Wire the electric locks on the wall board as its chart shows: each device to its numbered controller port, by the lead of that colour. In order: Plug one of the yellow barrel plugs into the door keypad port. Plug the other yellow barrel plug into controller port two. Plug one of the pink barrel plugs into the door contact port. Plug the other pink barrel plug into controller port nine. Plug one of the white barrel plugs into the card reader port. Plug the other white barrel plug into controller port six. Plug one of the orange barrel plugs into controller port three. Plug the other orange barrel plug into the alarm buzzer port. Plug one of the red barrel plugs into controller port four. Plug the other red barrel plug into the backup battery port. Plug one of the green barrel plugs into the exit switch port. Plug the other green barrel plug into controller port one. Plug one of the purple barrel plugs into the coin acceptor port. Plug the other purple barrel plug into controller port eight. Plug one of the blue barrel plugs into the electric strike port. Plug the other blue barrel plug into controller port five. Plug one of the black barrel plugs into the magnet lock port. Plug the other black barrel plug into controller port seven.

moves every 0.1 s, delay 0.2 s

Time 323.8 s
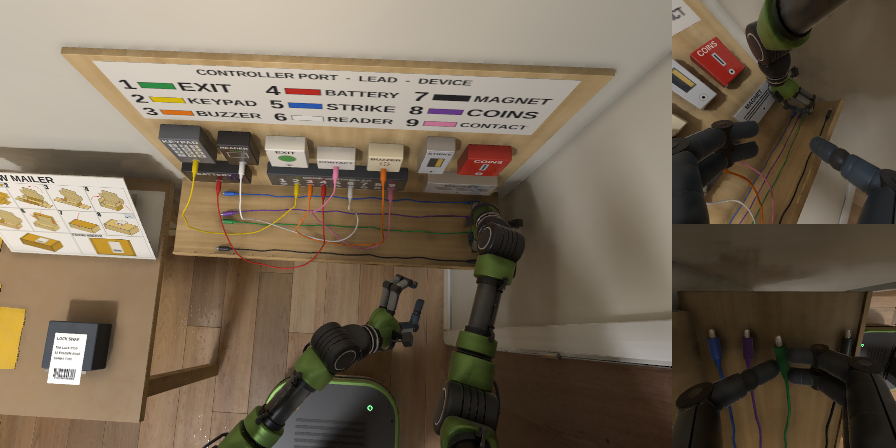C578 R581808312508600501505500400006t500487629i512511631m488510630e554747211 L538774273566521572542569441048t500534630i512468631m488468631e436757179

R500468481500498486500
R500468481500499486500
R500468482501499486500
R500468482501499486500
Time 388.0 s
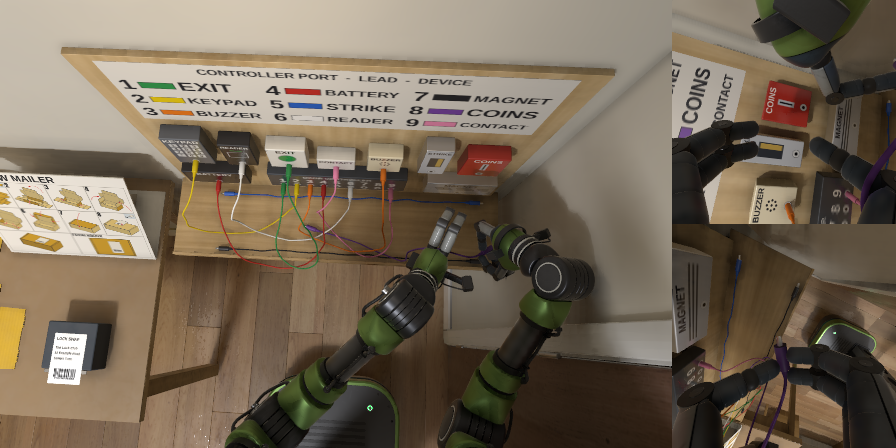C578 R572760292482598507542514410005t500488629i512511630m488510630e558749203 L553735304549514586508598480048t500533629i512468631m488468630e466745206

Rt500502499i500499499m500499499
Rt500499500i500501500m500501500
Rt500498500i500502500m500502500
Rt500497500i500503500m500503500
Rt500494500i500506500m500508500
Rt500491500i500510500m500512500
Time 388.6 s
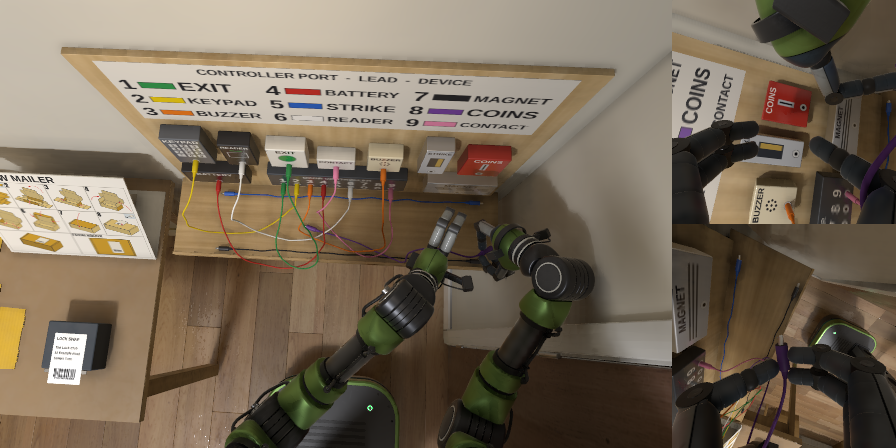C578 R572760292482598507542514410008t500486629i512512631m488510630e558749203 L553735304549514586508598480048t500533630i512468631m488468630e466745206

Rt500492500
hold
hold
hold
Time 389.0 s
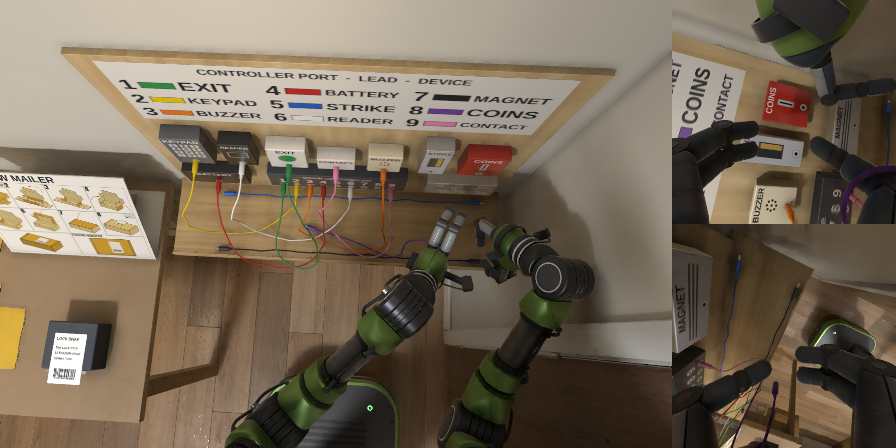C578 R572760292482598507542514410027t500477629i512521631m488522630e558749203 L553735304549514586508598480048t500533630i512468631m488468630e466745206

R498500496505497496500
R498501490513491490500
R498502484521486484500
R499502481525485481500
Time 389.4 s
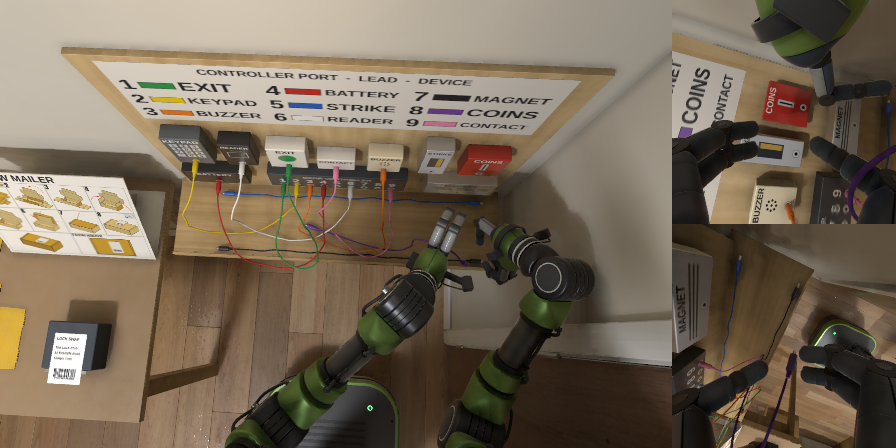C578 R572761292484598509544516412030t500476629i512523631m488523630e556751201 L553735304549514586508598479048t500533630i512468631m488468630e466745206

R499503480526485479500
R499503480526487478500
R498505480525487476500
R496506480524488475500
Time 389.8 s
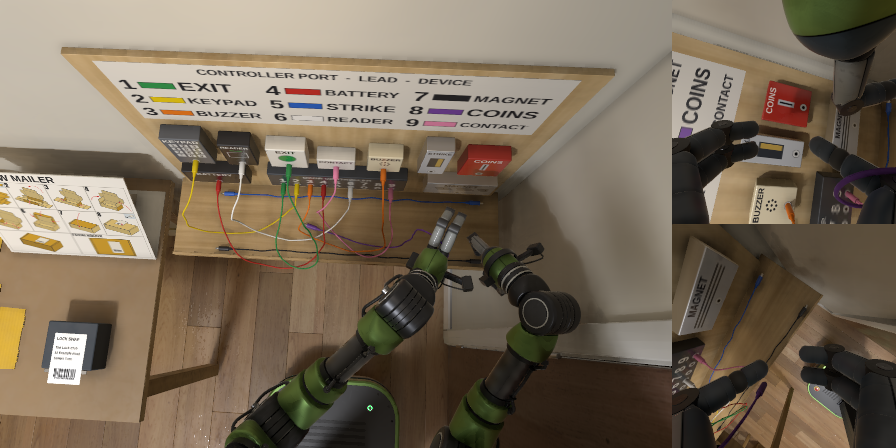C578 R572762286501594535563527427030t500476629i512523631m488523630e549756183 L553735304549514586508598480048t500533630i512468631m488468630e466745206

R491509481522485475500
R483513481519482476500
R475518482516477477500
R468521483514474478500
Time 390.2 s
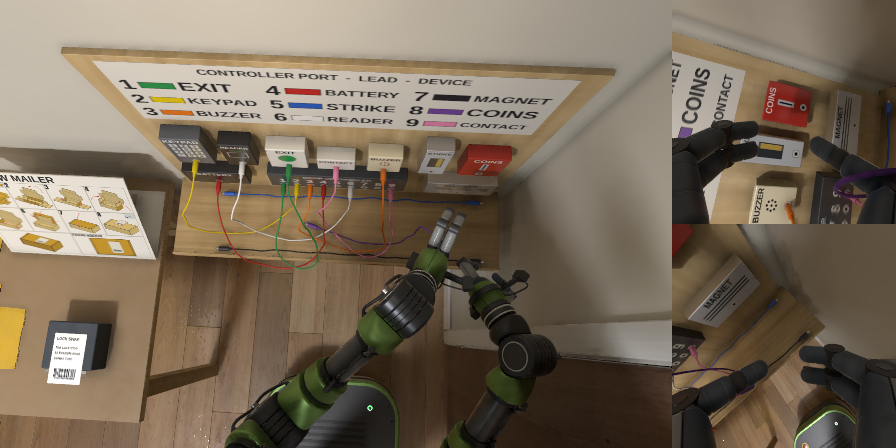C578 R572763281516580558578525443030t500476629i512523631m488523630e541758168 L553735304549514586508598479048t500533630i512468631m488468630e466745206

R465524483514473480500
R463524483515472481500
R470519486513478485500
R481511491508486491500
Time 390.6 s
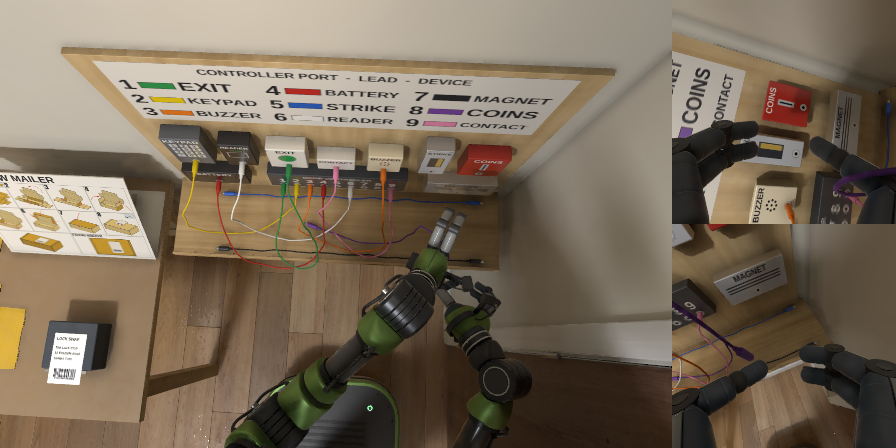C578 R562770276516564576595511471030t500476629i512523631m488523630e534756153 L553735304549514586508598480048t500533630i512468631m488468630e466745206

hold
hold
hold
hold
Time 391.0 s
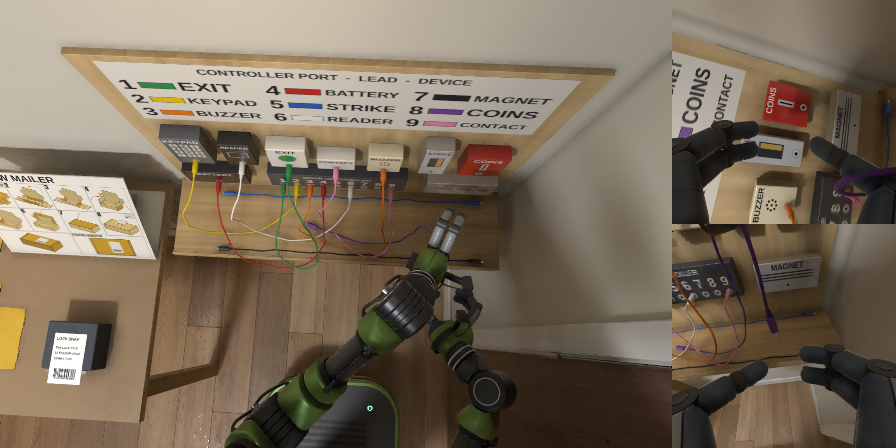C578 R555775273507553585600500491030t500476629i512523631m488523630e531754147 L553735304549514586508598480048t500533630i512468631m488468630e466745206

R497497507501500497500i500499500
R495495514501500494500t500503499i500498499m500498499
R493494520502500492500t500500501i500499500m500500501
R492494520502500492500t500502500i500498500m500498500
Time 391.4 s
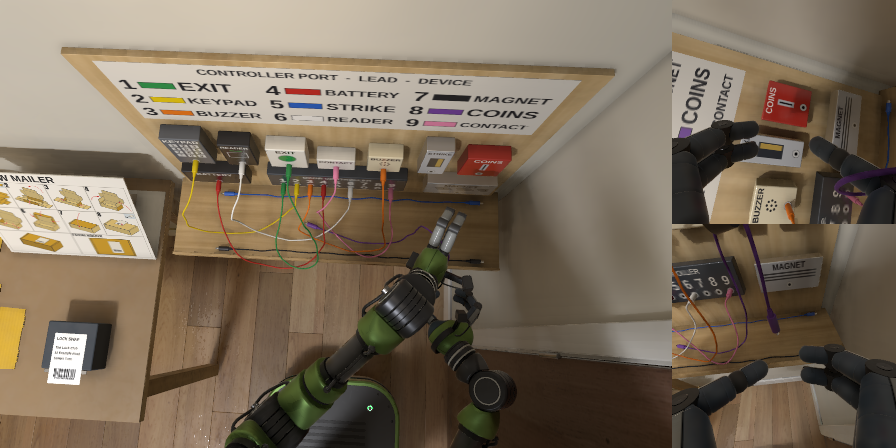C578 R555775273508553585600499492030t500476629i512523631m488523630e531755147 L553735304549514586508598479048t500533630i512468631m488468630e466745206

R494495515t500500501i500501500m500500501
Ri500501500
Rt500499500i500501500
hold
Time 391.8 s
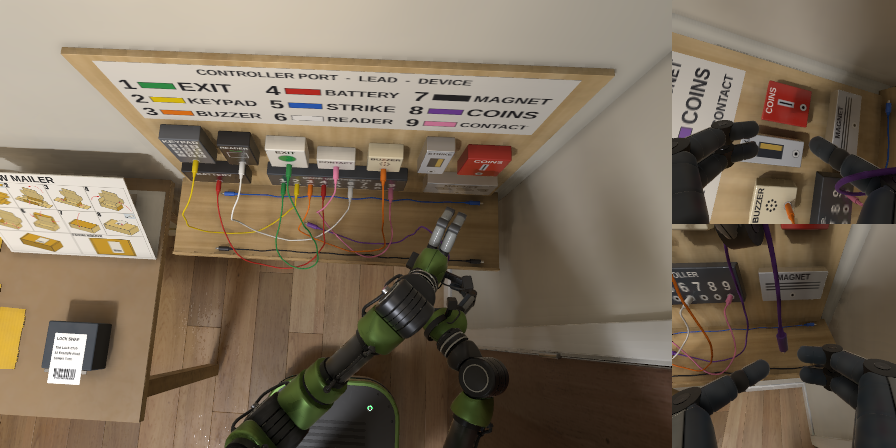C578 R553773280512550586599491492027t500478630i512521630m488522631e535756150 L553735304549514586508598479048t500533630i512468631m488468630e466745206

hold
hold
R499499504500500498500t500502499i500499500m500498499
R500499509499500497500t500504498i500497499m500497498
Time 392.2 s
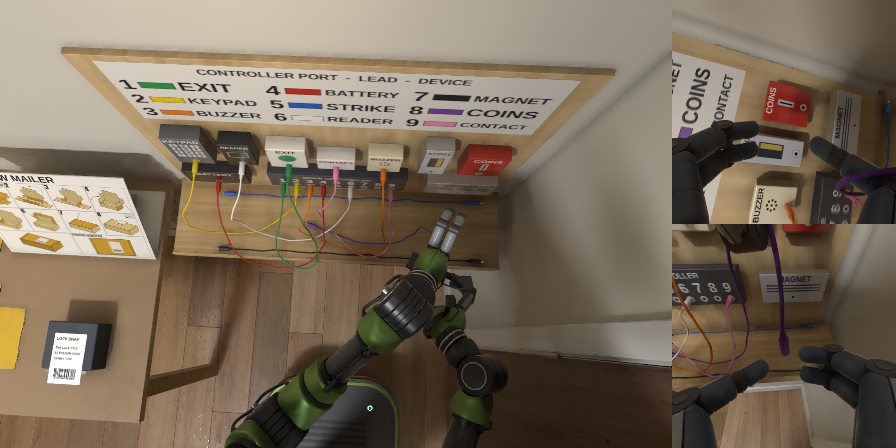C578 R553773281512550586599490492028t500477629i512522630m488522631e535756150 L553735304549514586508598480048t500533630i512468631m488468630e466745206

R500499513498500496500t500501500i500499500m500498500
R501500514498500496500m500500501
R501500513498500496500m500501501
R500499513499500496500
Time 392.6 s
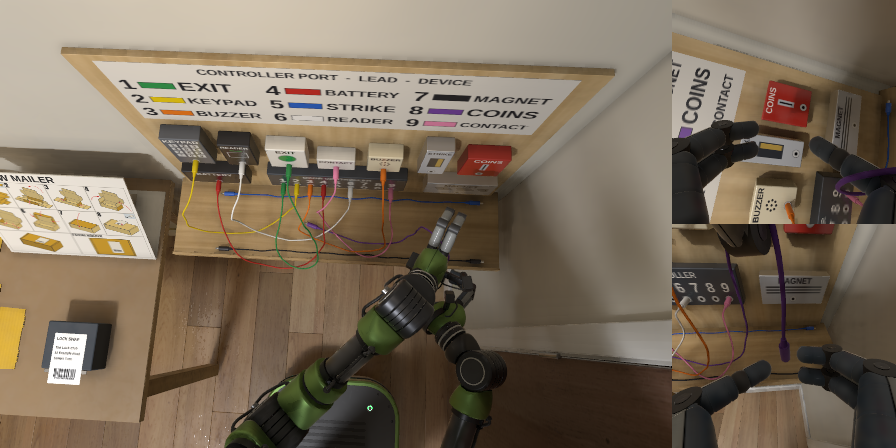C578 R553773284514551585599487492024t500479629i512520630m488520630e537756154 L553735304549514586508598479048t500533630i512468631m488468630e466745206

R500499508499500497500
hold
hold
Rt500504500i500496500m500495499
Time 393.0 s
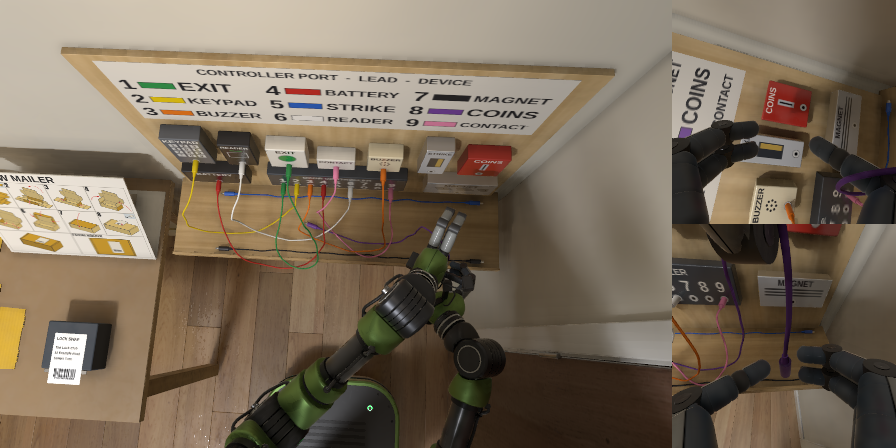C578 R553773288516551584598483492025t500478629i512521630m488521631e538757157 L553735304549514586508598479048t500533630i512468631m488468630e466745206

Ri500495500
Rt500505500m500495500
Rt500505500i500495500m500495500
Rt500505500i500495500m500495500
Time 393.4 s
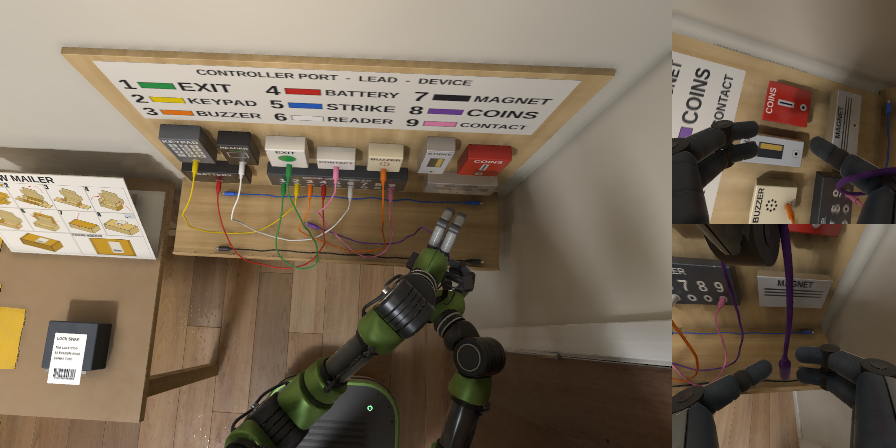C578 R553773288516551584598483492020t500481629i512518630m488518630e538757158 L553735304549514586508598480048t500533630i512468631m488468630e466745206

Rt500505500i500495500m500495500
Rt500505500i500495500m500495500
Rt500505500i500495500m500495500
Rt500501500i500499500m500499500
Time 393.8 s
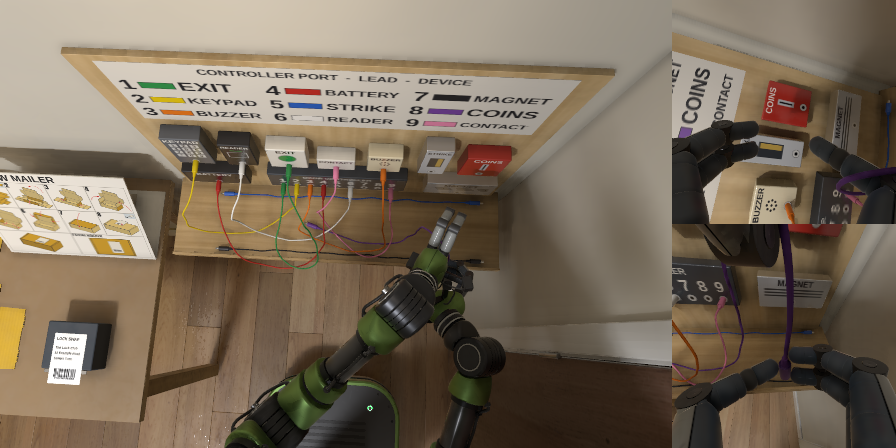C578 R553773288516551584598483492009t500487629i512512630m488512630e538757158 L553735304549514586508598479048t500533630i512468631m488468630e466745206

Rt500505496i500496497m500496497
Rt500511491i500492494m500491494
Rt500515488i500489493m500488492
Rt500514490i500489494m500488493
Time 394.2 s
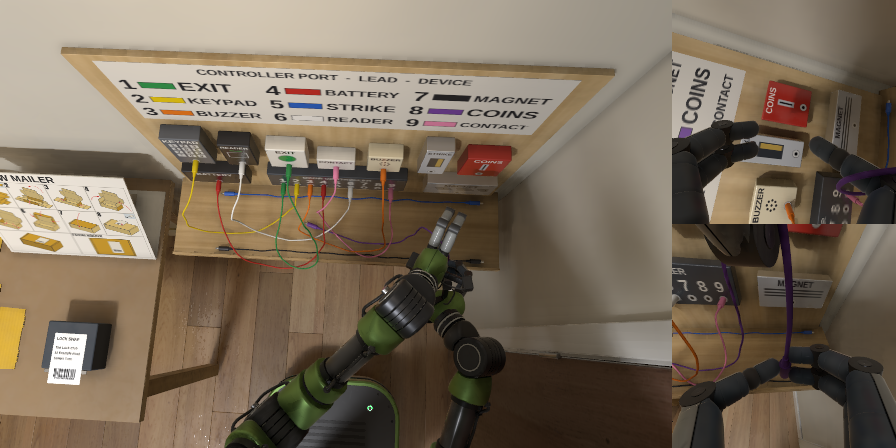C578 R553773288516551584598483492005t500489629i512510630m488511631e538757158 L553735304549514586508598480048t500533630i512468631m488468630e466745206

Rt500512493
hold
Rt500507497i500493497m500490495
Ri500494497m500491495 Lt500500499
hold
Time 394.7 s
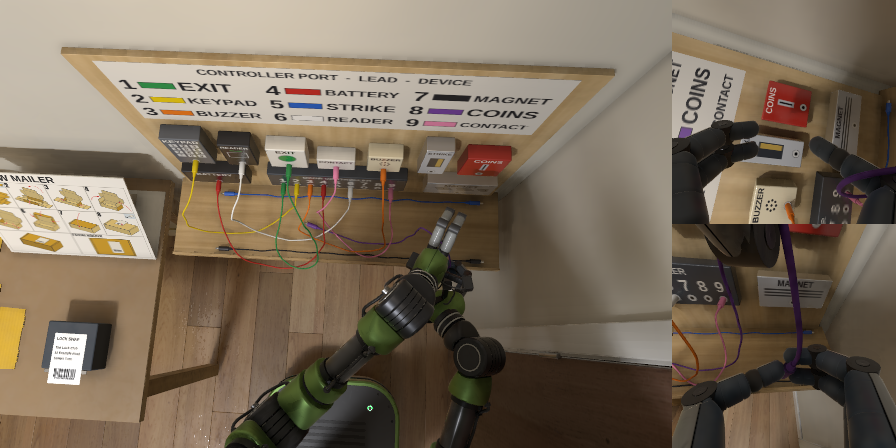C578 R553773288516551584598483492000t500492626i512508629m488511631e538757158 L553735304549514586508598480048t500533630i512468631m488468630e466745206

hold
hold
Lt500499500
hold
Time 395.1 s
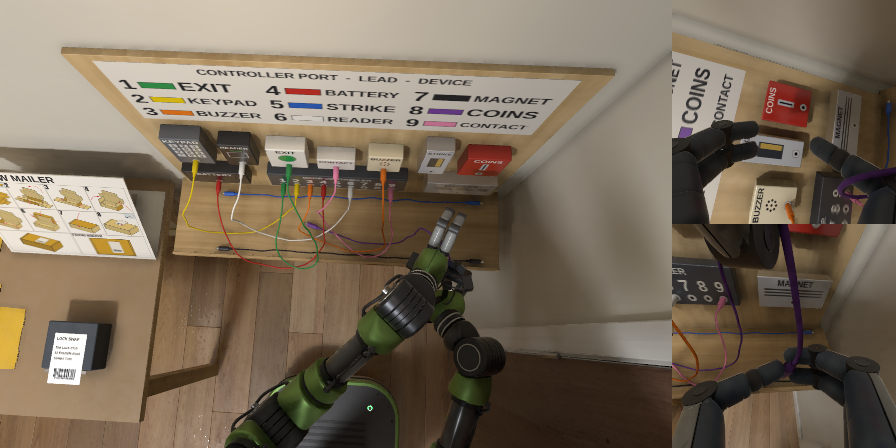C578 R553773288516551584598483492001t500492626i512508630m488511631e538757158 L553735304549514586508598480048t500533629i512468631m488468630e466745206

hold
Lt500509512i500491511m500492511
Lt500519519i500488515m500488515
Lt500518517
Lt500508509i500492506m500492506
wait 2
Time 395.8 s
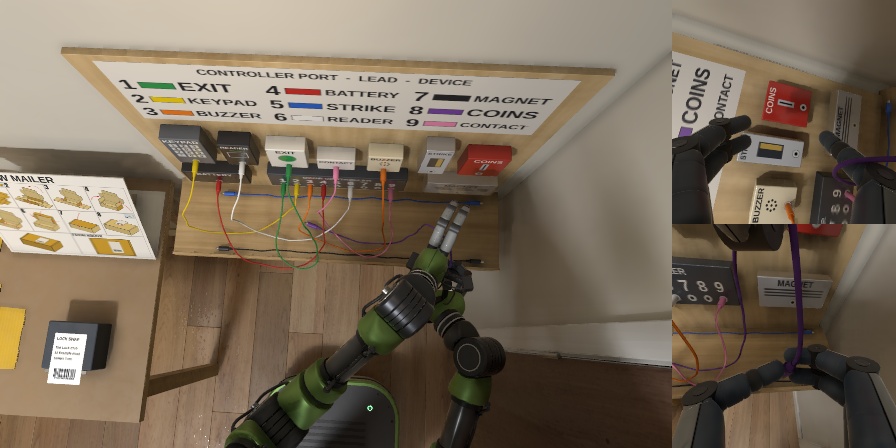C578 R553773288516551584598483492001t500492626i512508630m488511631e538757158 L553735304549514586508598480077t500550646i512456644m488456644e466745206

Lt500497500
Lt500497498
hold
Lt500498497
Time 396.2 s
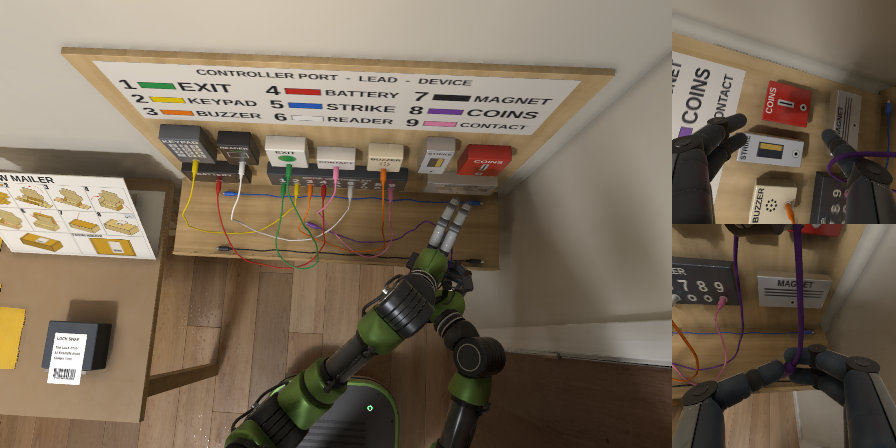C578 R553773288516551584598483492001t500492626i512508630m488511631e538757158 L553735304549514586508598480082t500551649i512452646m488452646e466745206

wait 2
Lt500500499
hold
Lt500501499
hold
L494502498496499498500t500501500
L486509497488495495500
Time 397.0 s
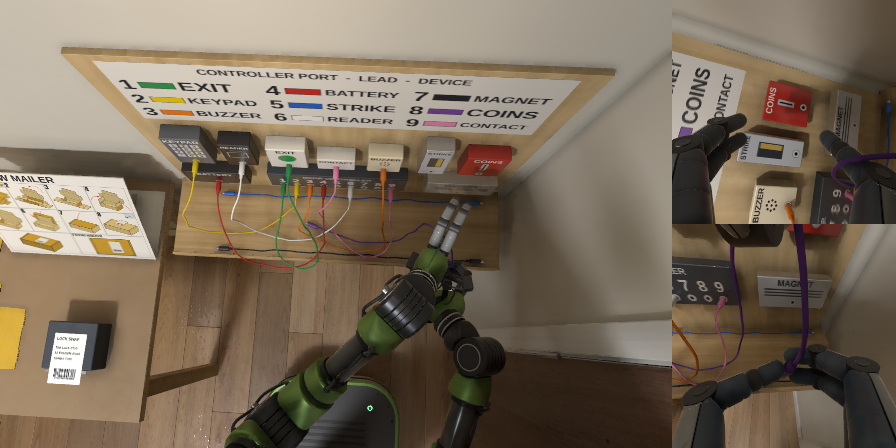C578 R553773288516551584598483492001t500492626i512508630m488511631e538757158 L553735304549514586508598480080t500548645i512452646m488452646e466745206

L477515496480491493500
L472518496475489491500
L471519496473489491500
L470520495473489491500
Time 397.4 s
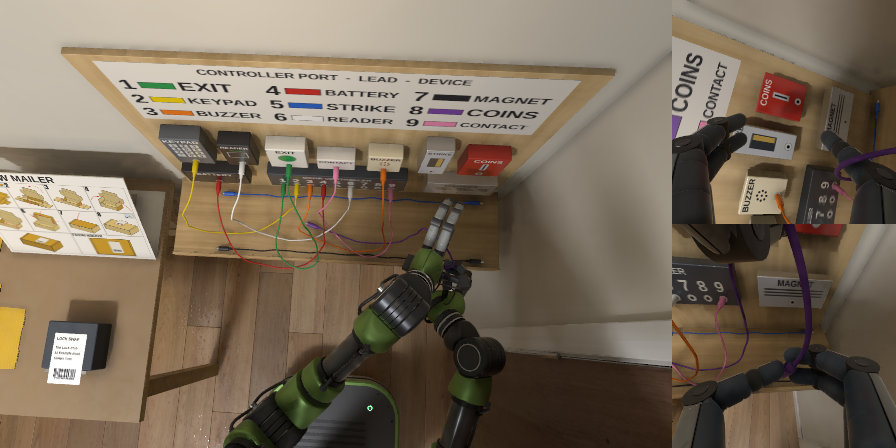C578 R553773288516551584598483492001t500492626i512508630m488511631e538757158 L549738304546521586514594469081t500549645i512452646m488452646e465745206

R501493499504498496500 L470522493474489491500
R505482501512494489500 L469524488476488488500
R508472502519490483500 L471525482480486485500
R511467503522489479500 L473525476484484481500
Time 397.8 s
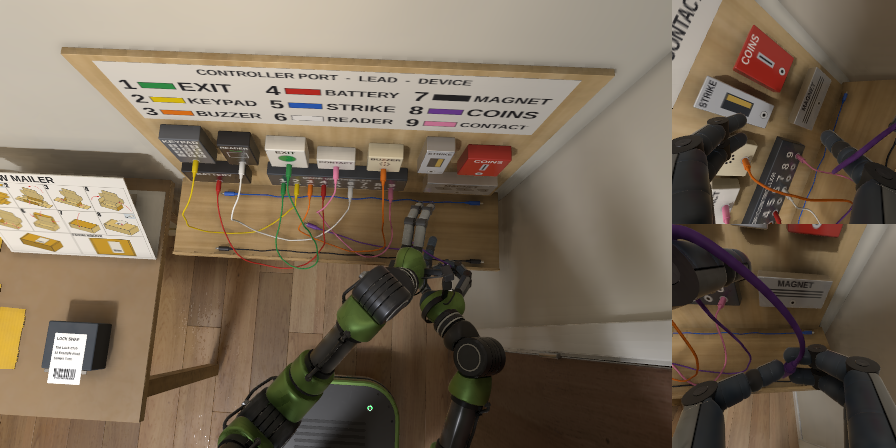C578 R553773288516550585598482492000t500492626i512508630m488511631e538757158 L539745302538543582529578445081t500549645i512452646m488452646e461746208

R511465503524488478500 L475524472487483479500
R512465504524489477500 L477524471489483478500
R512465504524490476500 L478524471489483478500
R512465505524491475500 L479523472488483478500
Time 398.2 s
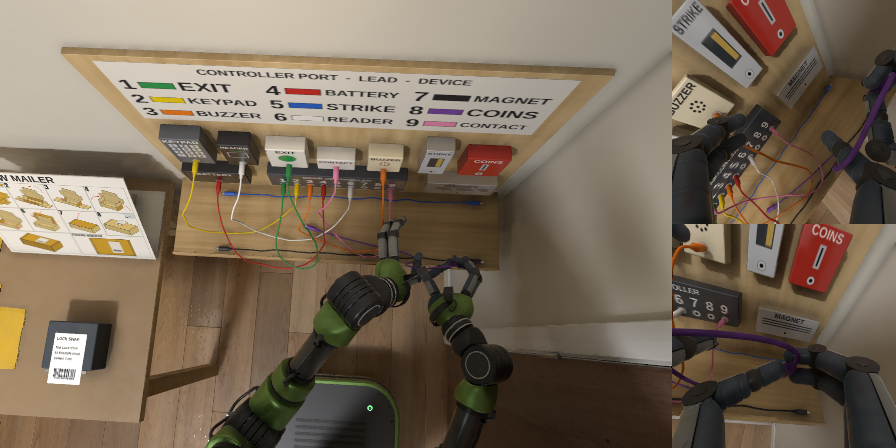C578 R557762290513526596593463498000t500492626i512508630m488511631e537757156 L530754295534552578553558438081t500549645i512452646m488452646e453751201

R512465505523492475500 L479522473487483478500
R512465505523493475500 L479522473487484478500
R511463505523494474500 L482518477489487482500t500491495i500509494m500509494
R510461505523496474500 L488511485t500487489i500512489m500513489
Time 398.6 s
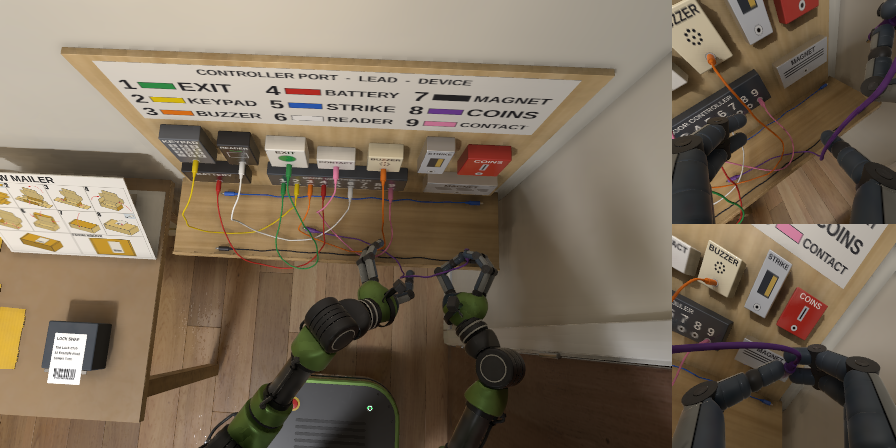C578 R561748292504493600577437492000t500492626i512508630m488511631e537757159 L522763285532555577579529446081t500549645i512452646m488452646e440757185

R509457505524499474500 Lt500485485i500514485m500515485
R508455504524502475500 Lt500488489i500512490m500512490
R506452504524504475500 L500500500t500489494i500511495m500510495
R505449504524506475500 Lt500501500i500499500m500499500
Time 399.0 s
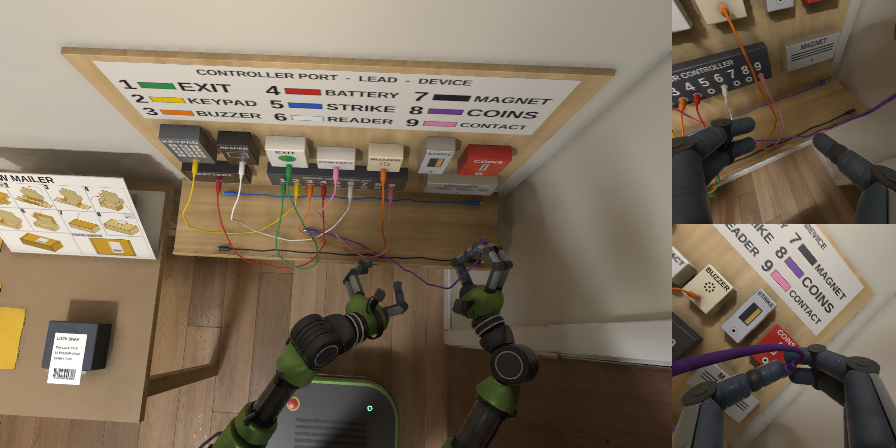C578 R565735294493466594556421476000t500492626i512508630m488511631e539757163 L519767280532557576587514452050t500534633i512467634m488468633e436757180

R503446503524508476500 Lt500496498i500504498m500503498
R502443503524510477500 Lt500499499i500501499m500501499
R501442503524511478500 L504500497500499499500t500495498i500504499m500504499
R501441502522511480500 L513501494500499498500t500496499i500503500m500503500
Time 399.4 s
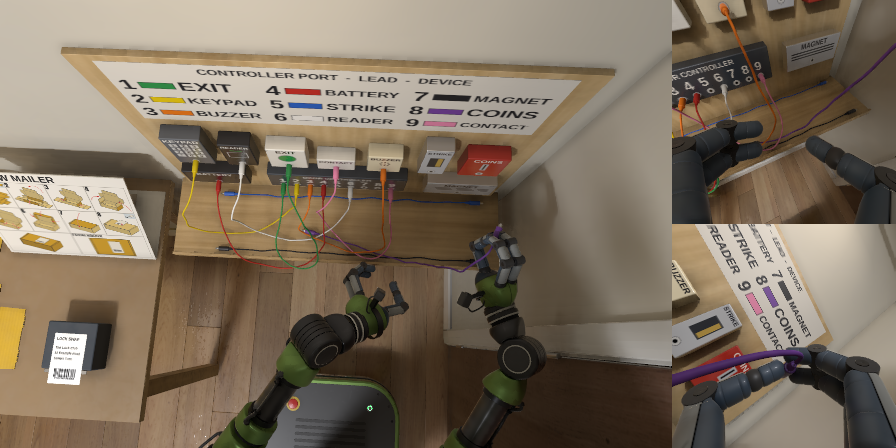C578 R567717295486444582530419450000t500492626i512508630m488511631e541758168 L519767280532557576587514452039t500529630i512472631m488473630e436757180

R501443501519510483500 L521503492500499497500i500503499
R501446500516508486500 L525503491500500497500t500501501i500500501m500500501
R500451500513505489500 L526504490500500497500t500499500i500502500m500502500
R500458499510503492500 L526503489499500496500t500501501i500500501m500500501
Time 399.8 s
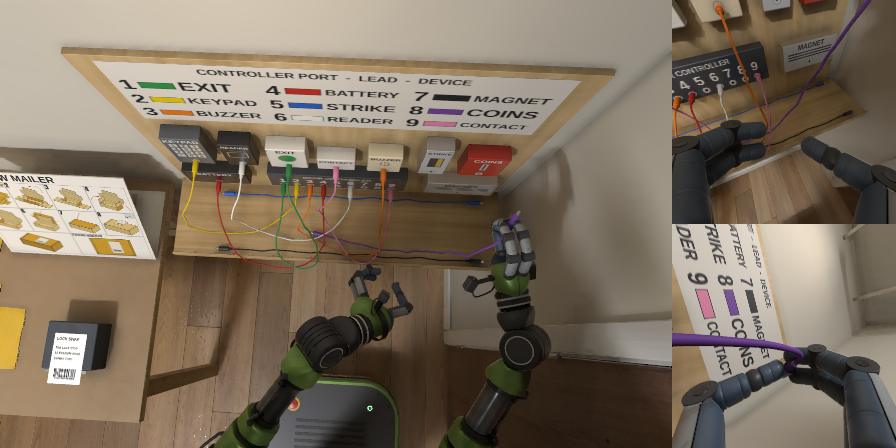C578 R567697296481429568505430429000t500492626i512508630m488511631e544757175 L524768279532557576588513453032t500524628i512476630m488476630e437757181

R499464499507502494500 L526504489499500496500t500498500i500502500m500502500
R499469498506502495500 L526503490500500496500t500501501i500501500m500501500
R499472498504501496500 L526503490500500496500t500498499i500502499m500502499
R499475498503500497500 L525503490500500496500t500500501i500501500m500500499
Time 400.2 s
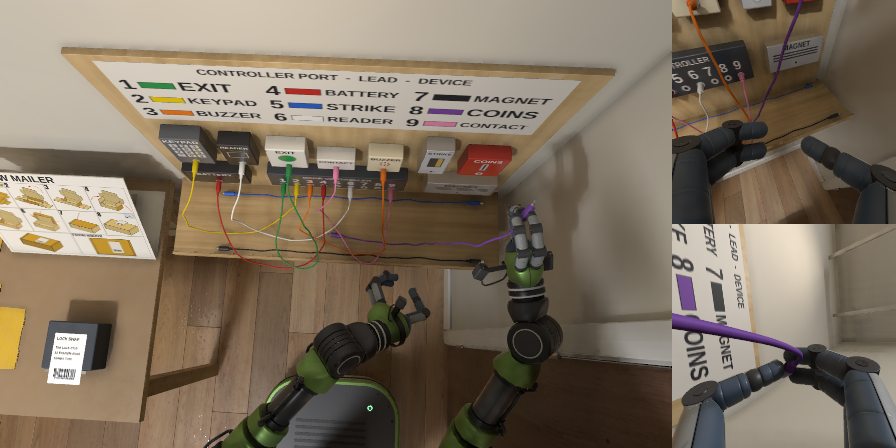C578 R567683296476424560496439421000t500492626i512508630m488511631e547757181 L533769276534556575588509453031t500524629i512477631m488477631e439757182

R499477498503500498500 L525504489500500496500i500499500m500499500
R499477498502499499500 L526504489500500496500i500499500m500499500
R499477498502499499500 L526504490499500496500
R499477498501499499500 L526503490499500495500
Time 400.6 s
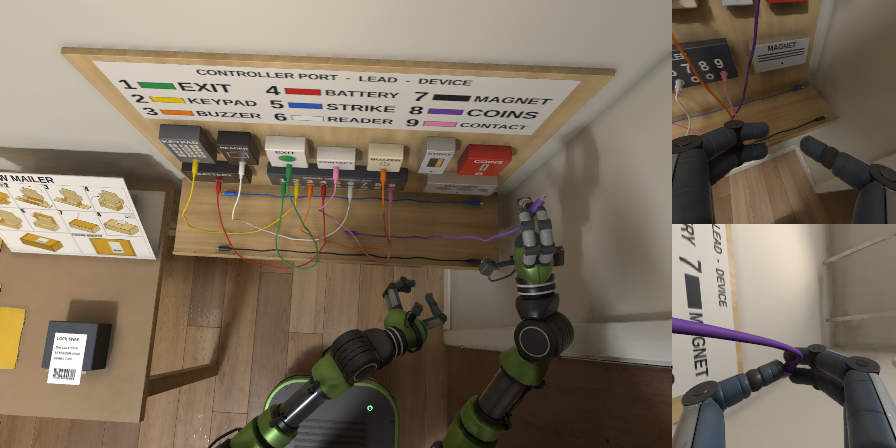C578 R567675296474422557494442419000t500492626i512508630m488511631e549756185 L542771273536554576589505454030t500524630i512477630m488477630e442756183

R499478498501499499500 L521503492
R498478497501499499500 L512501494
R498477497
R497477497501500499500
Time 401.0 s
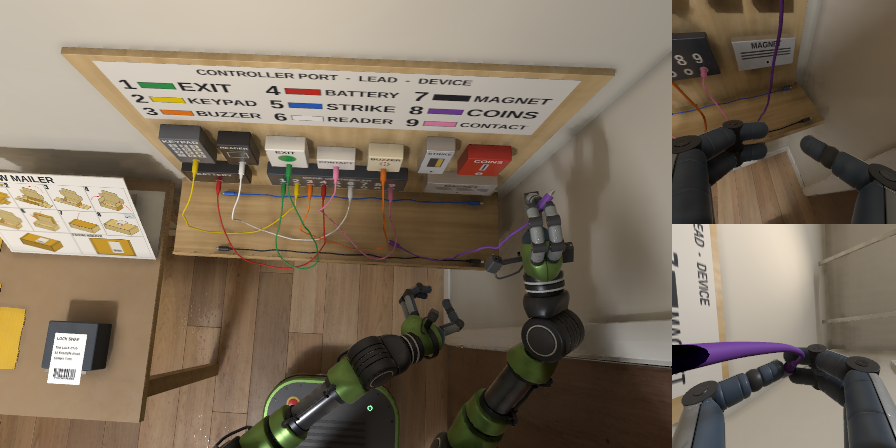C578 R567669296473422556494443418000t500492626i512508630m488511631e551755188 L550772270538553575589501454031t500524630i512477630m488477630e445756184

R498476497
R498474497501500499500
R498469497
R498461497501500499500
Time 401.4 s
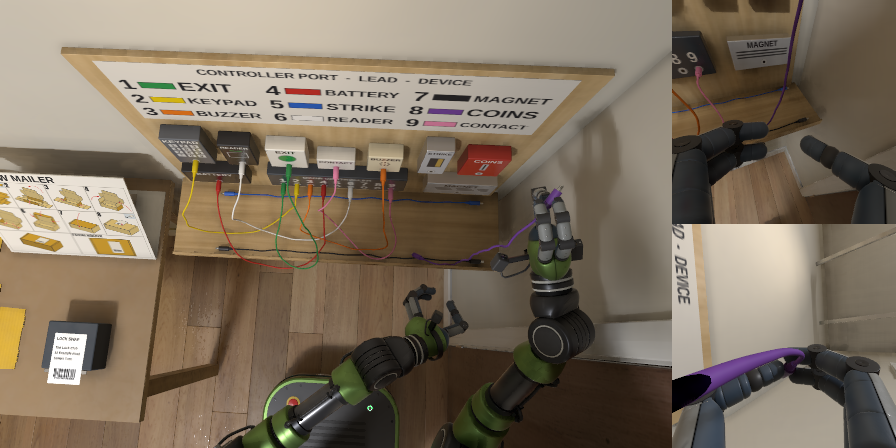C578 R567661295472422555494444417000t500492626i512508630m488511631e553754193 L551772270539553575589500454031t500524630i512477630m488477630e445756185

R497453496501501499500
R497445495
R497439495502502500500
R497436495502503501500
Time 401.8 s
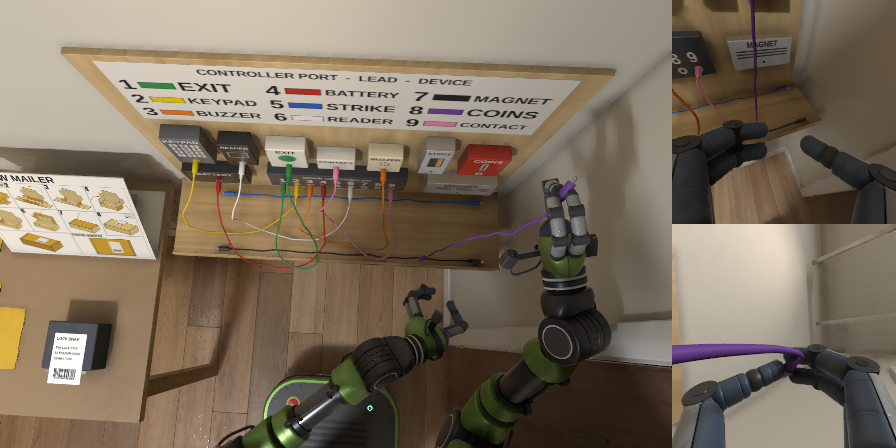C578 R567649294471421554493445417000t500492626i512508630m488511631e557750201 L551772270539553575589500454031t500524630i512477630m488477630e445756185

R497435495503505502500
R496436494503506504500
R496447494503505504500
R497467496
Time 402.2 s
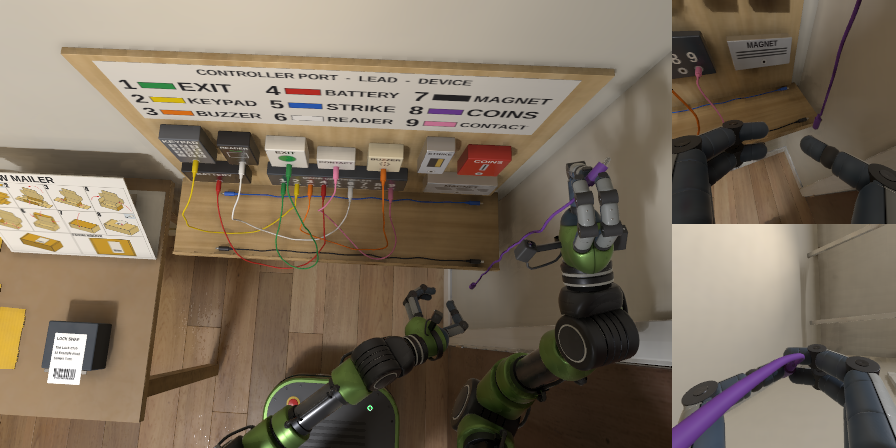C578 R566629293473420554491447416000t500492626i512508630m488511631e564742215 L551772270539553575589500454031t500524630i512477630m488477630e445756184

R498485497
R499495498
hold
hold
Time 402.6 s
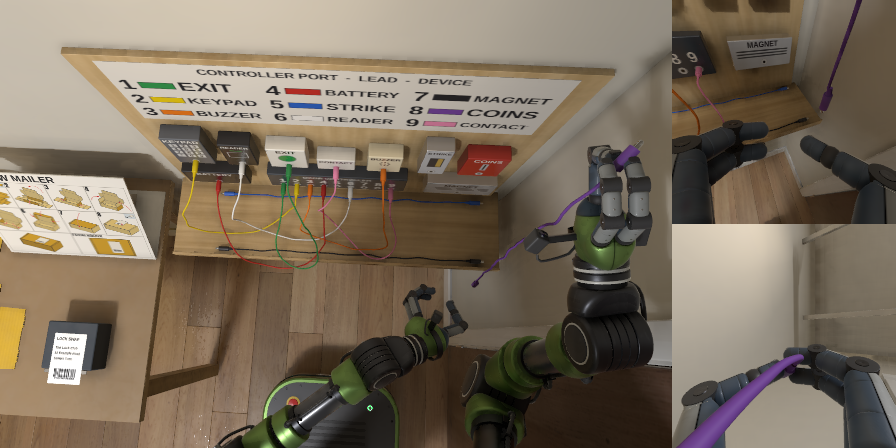C578 R566616292478418553489448415000t500492626i512508630m488511631e566735225 L551772270539553575589500454031t500524630i512477630m488477630e445756184

hold
hold
hold
hold
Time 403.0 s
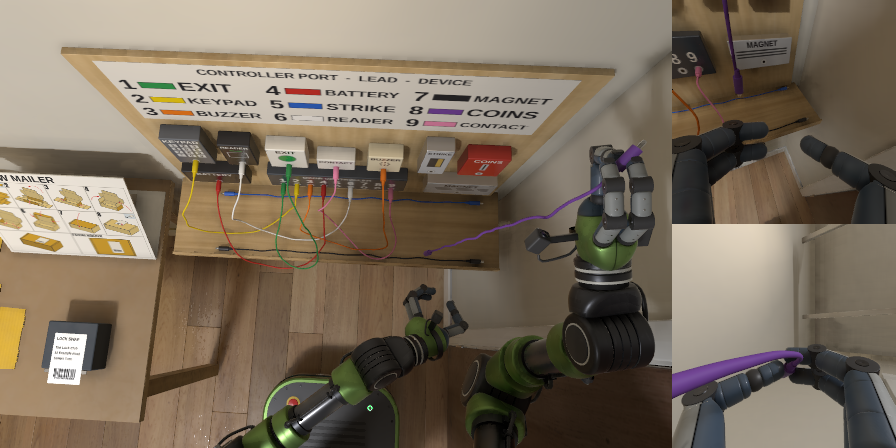C578 R566615292478418553489449415000t500492626i512508630m488511631e566734225 L551772270539553575589500454031t500524630i512477630m488477630e445756184

hold
hold
hold
hold
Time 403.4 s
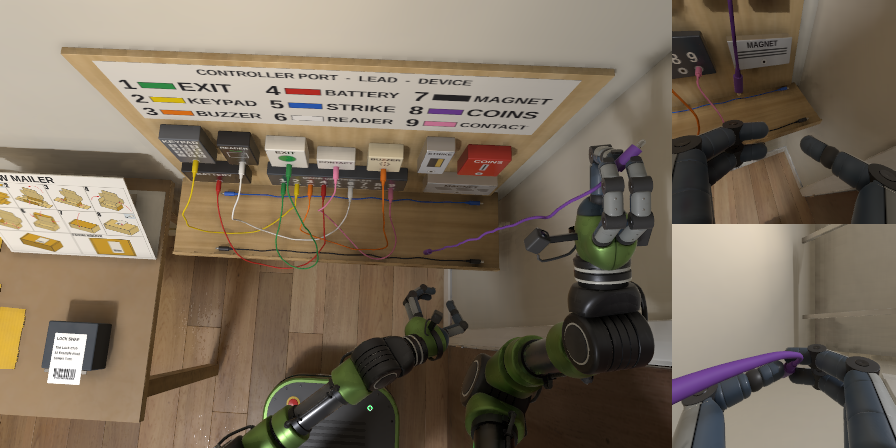C578 R566615292478418553489449415000t500492626i512508630m488511631e566734225 L551772270539553575589500454031t500524630i512477630m488477630e445756184

hold
hold
hold
hold
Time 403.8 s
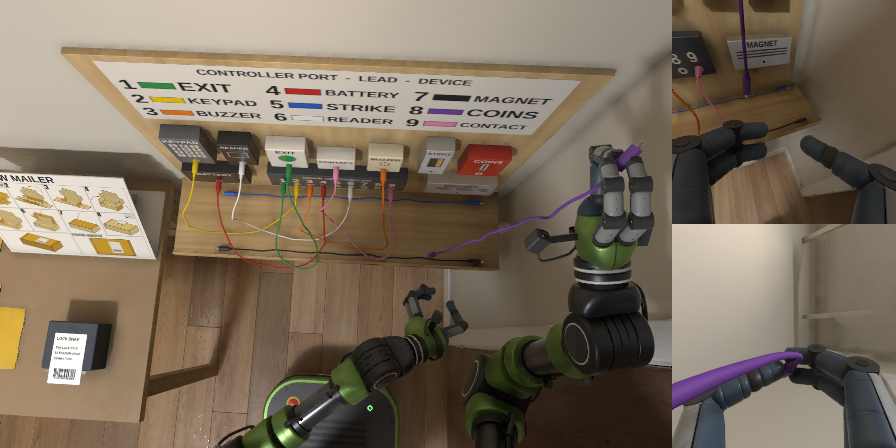C578 R566615292478418553489449415000t500492626i512508630m488511631e566734225 L551772270539553575589500454031t500524630i512477630m488477630e445756184

hold
hold
hold
hold
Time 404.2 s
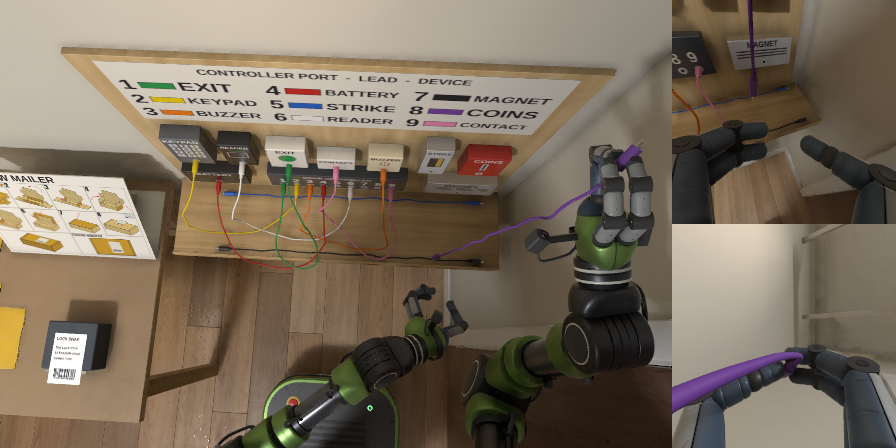C578 R566615292478418553489449415000t500492626i512508630m488511631e566734225 L551772270539553575589500454031t500524630i512477630m488477630e445756184

hold
hold
hold
hold
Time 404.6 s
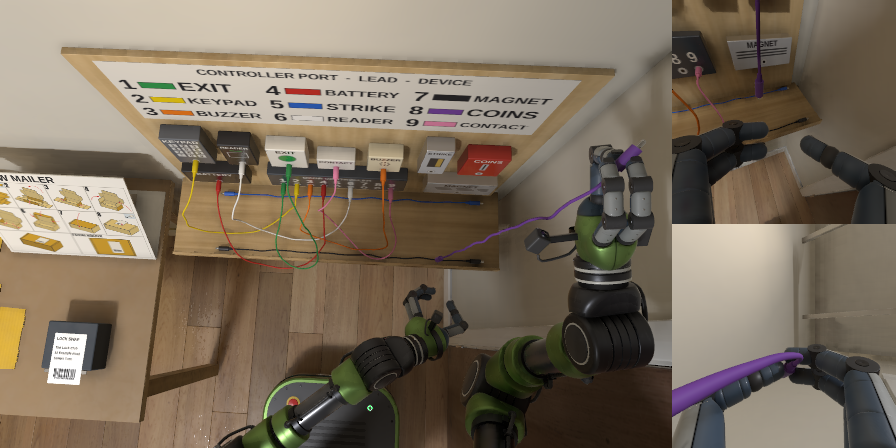C578 R566615292478418553489449415000t500492626i512508630m488511631e566734225 L551772270539553575589500454031t500524630i512477630m488477630e445756184

hold
hold
hold
hold
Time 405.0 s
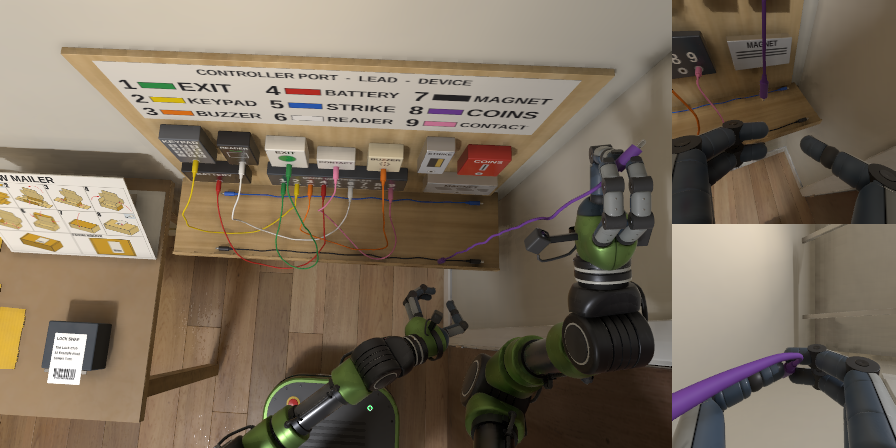C578 R566615292478418553489449415000t500492626i512508630m488511631e566734225 L551772270539553575589500454031t500524630i512477630m488477630e445756184

hold
hold
hold
hold
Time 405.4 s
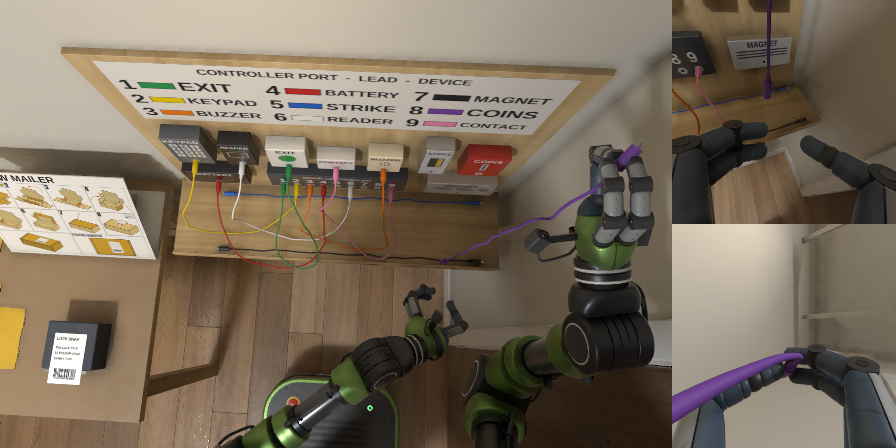C578 R566615292478418553489449415000t500492626i512508630m488511631e566734225 L551772270539553575589500454031t500524630i512477630m488477630e445756184

hold
hold
hold
hold
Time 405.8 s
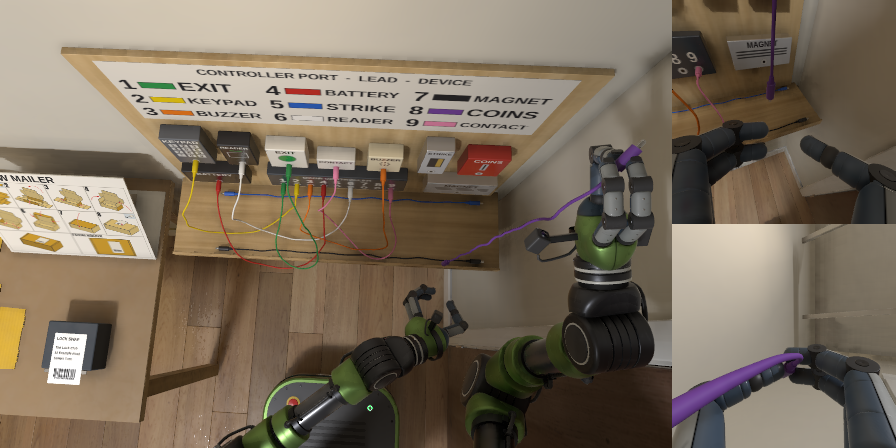C578 R566615292478418553489449415000t500492626i512508630m488511631e566734225 L551772270539553575589500454031t500524630i512477630m488477630e445756184

hold
hold
hold
hold
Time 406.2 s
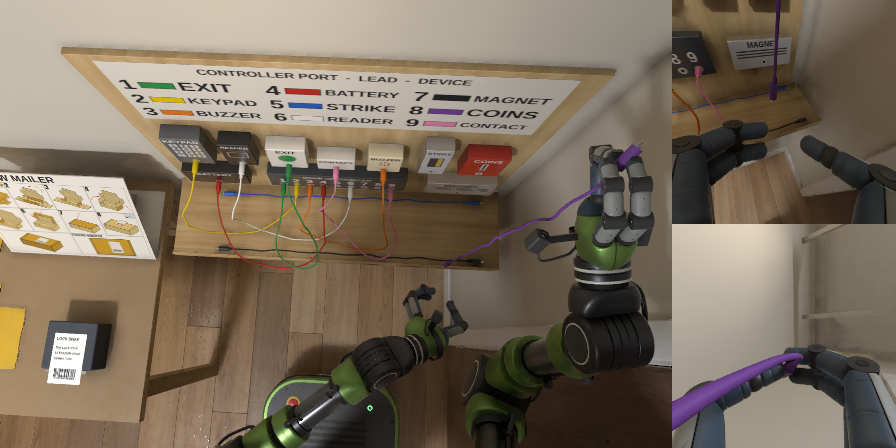C578 R566615292478418553489449415000t500492626i512508630m488511631e566734225 L551772270539553575589500454031t500524630i512477630m488477630e445756184

hold
hold
hold
hold
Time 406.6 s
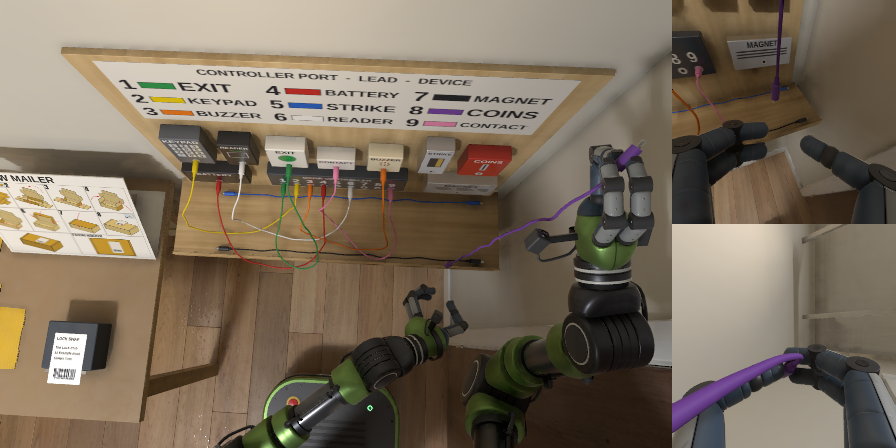C578 R566615292478418553489449415000t500492626i512508630m488511631e566734225 L551772270539553575589500454031t500524630i512477630m488477630e445756184

hold
hold
hold
hold
